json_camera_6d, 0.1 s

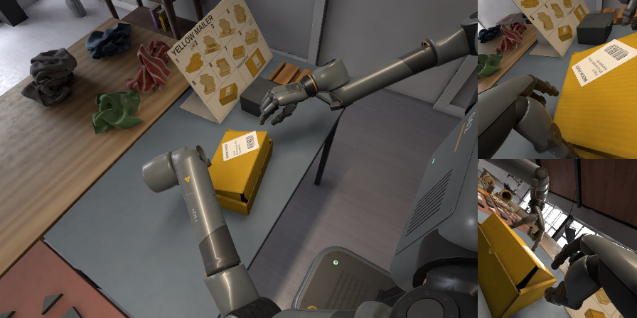R 90 -118 861, -46 60 65, -85 -9 -52, 18, tips 16 22 124, 26 70 125, 6 44 75, -13 40 67. L -98 54 823, 40 54 74, 26 70 -66, 71, tips 17 13 122, 29 -105 124, 6 -43 75, -13 -41 67. Base. Camera 794, -10 -55 -83
{"right": {"position": [0.090, -0.118, 0.861], "rotation": [0.252, 0.794, -0.554, -0.849, -0.093, -0.520], "gripper": 0.018, "thumb": [0.016, 0.022, 0.124], "index": [0.026, 0.070, 0.125], "middle": [0.006, 0.044, 0.075], "ring": [-0.013, 0.040, 0.067]}, "left": {"position": [-0.098, 0.054, 0.823], "rotation": [0.878, -0.455, -0.145, 0.256, 0.705, -0.662], "gripper": 0.071, "thumb": [0.017, 0.013, 0.122], "index": [0.029, -0.105, 0.124], "middle": [0.006, -0.043, 0.075], "ring": [-0.013, -0.041, 0.067]}, "base": [0.000, 0.000, 0.000]}

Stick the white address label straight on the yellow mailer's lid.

{"right": {"position": [0.073, -0.121, 0.868], "rotation": [0.244, 0.800, -0.547, -0.770, -0.183, -0.611], "gripper": 0.018, "thumb": [0.016, 0.022, 0.124], "index": [0.025, 0.071, 0.125], "middle": [0.006, 0.044, 0.075], "ring": [-0.013, 0.040, 0.067]}, "left": {"position": [-0.098, 0.054, 0.823], "rotation": [0.878, -0.455, -0.145, 0.256, 0.705, -0.662], "gripper": 0.071, "thumb": [0.016, 0.013, 0.121], "index": [0.029, -0.106, 0.124], "middle": [0.006, -0.043, 0.075], "ring": [-0.013, -0.041, 0.067]}, "base": [0.000, 0.000, 0.000]}
